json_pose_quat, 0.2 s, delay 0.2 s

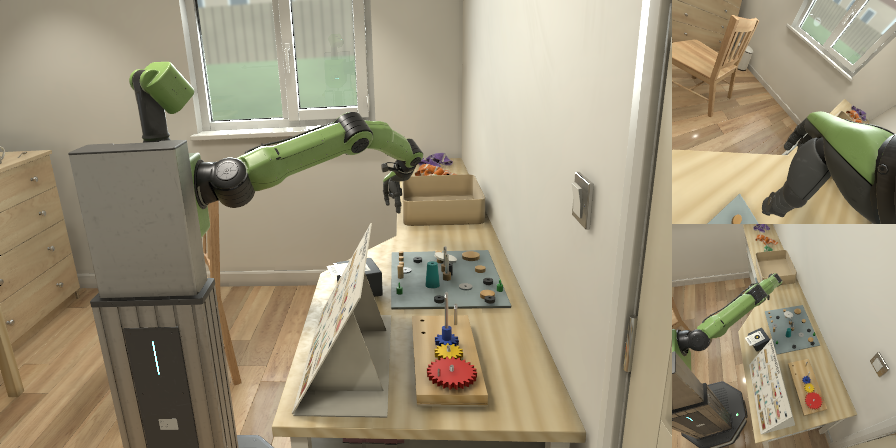R 510 -577 170, 1 1 -100, 93 36 1, 51, tips 15 0 124, 15 88 125, 6 44 75, -10 40 66. Base. Camera -1305 -545 737, 94 8 -32, 7 -100 -6
{"arm": {"position": [0.510, -0.577, 0.170], "rotation": [0.000, -0.565, -0.825, -0.007], "gripper": 0.051, "thumb": [0.015, 0.000, 0.124], "index": [0.015, 0.088, 0.125], "middle": [0.006, 0.044, 0.075], "ring": [-0.010, 0.040, 0.066]}, "base": [0.000, 0.000, 0.000]}

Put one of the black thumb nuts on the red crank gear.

{"arm": {"position": [0.472, -0.615, 0.125], "rotation": [0.001, -0.608, -0.794, -0.008], "gripper": 0.026, "thumb": [0.015, 0.018, 0.124], "index": [0.015, 0.075, 0.125], "middle": [0.006, 0.044, 0.074]}}
